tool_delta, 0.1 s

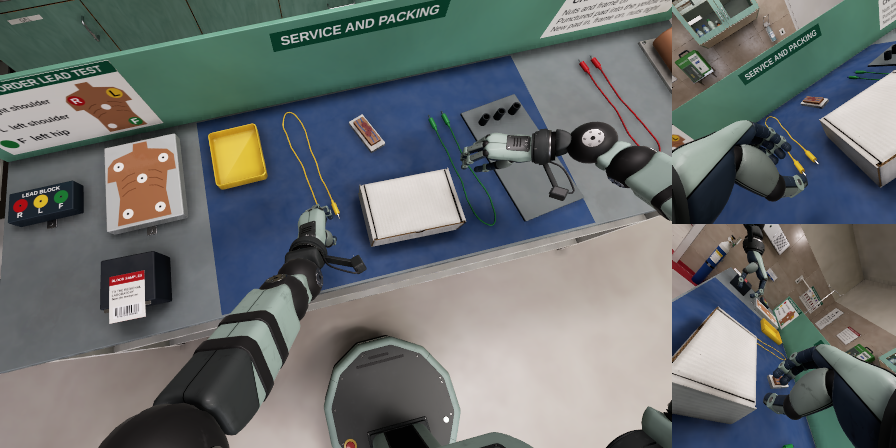R 282 631 325, -36 93 8, -90 -37 22, 20, tips 13 23 104, 20 56 105, 5 56 105, -8 34 55. L -24 644 192, 31 93 19, 25 11 -96, 34, tips 12 -16 104, 17 -63 105, 3 -62 105, -10 -63 102. Base. Camera 779, -2 95 30, 100 2 0

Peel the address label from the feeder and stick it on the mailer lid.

R501501500500500500499t501499500i500501500m500500500r500500500 L452501471511516476501t500500500i500500500m500499500r500500500 B500500500
